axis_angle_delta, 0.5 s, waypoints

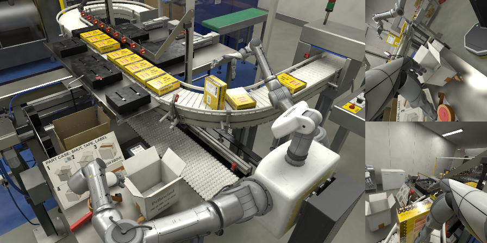R 753 -354 585, -10 58 -81, 75 58 32, 104, tips 8 -19 129, 25 121 130, 7 120 132, -11 120 127. L 568 501 360, 34 0 -94, 0 100 1, 104, tips 9 10 133, 25 -112 135, 6 -113 135, -11 -113 131. Base. Camera -224 735 1362, 61 -49 -62, -62 -78 1

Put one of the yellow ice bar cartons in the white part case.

right position: 0.2 1.7 0.8; rotation: -0.61 -0.52 0.60 37.2; gripper: 9.7; thumb: 0.1 0.9 0.3; index: 0.0 -1.9 0.5; middle: 0.0 -1.8 0.4; ring: 0.0 -1.8 0.4
left position: 0.0 0.0 0.0; rotation: -0.98 -0.08 -0.18 0.1; thumb: 0.0 0.0 0.0; index: 0.0 0.0 0.0; middle: 0.0 0.0 0.0
base: 0.0 0.0 0.0
